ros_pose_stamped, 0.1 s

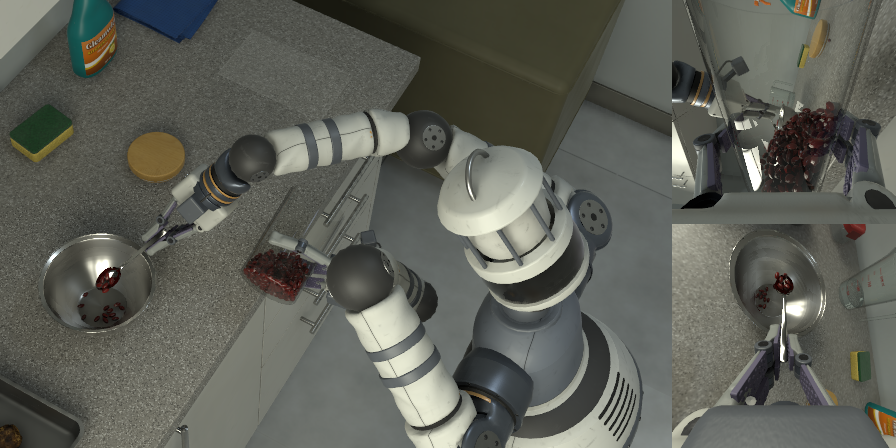R 585 126 119, 50 40 -77, 87 -17 47, 7. L 415 40 98, 99 12 -2, 0 -21 -98, 97. Camera -9 906 1588, 21 -53 -82, -88 -47 8
right_pose: {position: {x: 0.5854, y: 0.1265, z: 0.1193}, orientation: {x: 0.687, y: 0.642, z: 0.339, w: 0.025}}
right_gripper: {position: 0.0072}
left_pose: {position: {x: 0.4155, y: 0.0402, z: 0.0977}, orientation: {x: -0.582, y: 0.416, z: -0.515, w: 0.473}}
left_gripper: {position: 0.0972}

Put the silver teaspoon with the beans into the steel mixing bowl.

right_pose: {position: {x: 0.5859, y: 0.1297, z: 0.1203}, orientation: {x: 0.622, y: 0.690, z: 0.352, w: 0.118}}
right_gripper: {position: 0.0004}
left_pose: {position: {x: 0.4147, y: 0.0401, z: 0.0987}, orientation: {x: -0.581, y: 0.416, z: -0.515, w: 0.473}}
left_gripper: {position: 0.0860}
